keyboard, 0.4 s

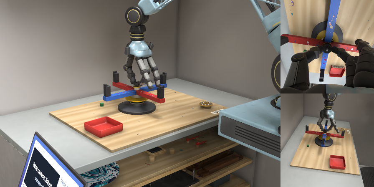R -13 417 1557, 0 100 -1, 71 0 -70, 24, tips 0 -25 175, 30 95 176, 0 23 178, -30 108 170. Camera 559, 0 29 96, 100 0 0

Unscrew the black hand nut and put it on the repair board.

> r2 x15
